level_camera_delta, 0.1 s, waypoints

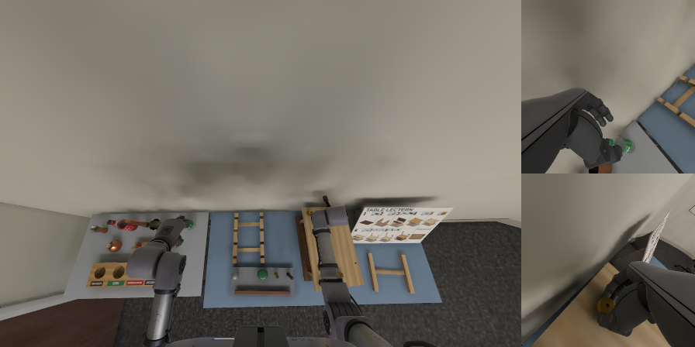R 337 884 144, -26 97 -1, 95 25 20, 22, tips 14 29 124, 22 65 125, 5 66 125, -12 43 55, -28 40 51. L -306 723 52, -12 99 -7, -7 -8 -99, 42, tips 15 -19 124, 23 -75 126, 5 -75 125, -11 -40 66, -27 -37 59. Base. Head 0 67. Camera 1074, 0 92 39, 100 0 0

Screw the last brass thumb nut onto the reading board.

R500500501498501500485t504520493i499488496m500491497r500500500l500500500 L500500500500500500499t500500500i500500500m500499501r500500500l500500500 B500500500 E501500
